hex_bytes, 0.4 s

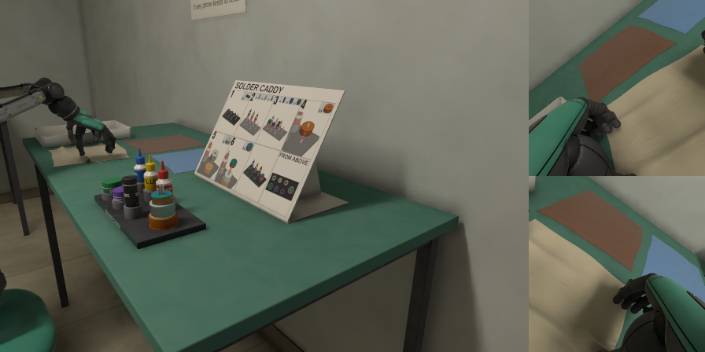R -557 299 1211, -4 100 8, 82 -2 57, 64, tips 15 7 125, 21 86 126, 4 86 125, -12 87 121, -28 89 109. L -664 299 1373, 7 100 -7, -86 3 -51, 64, tips 15 -8 125, 21 -86 126, 4 -86 125, -13 -87 122, -28 -89 109. Base. Camera 334, 0 30 95, 100 0 0

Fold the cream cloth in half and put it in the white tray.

7F87F082D8008008006C87FF8348008017D48008017C67FF7FF7C28038007CB8027F979A82C8008008006A87FF7E480080183180080183B8007FF83680080083A803800800800
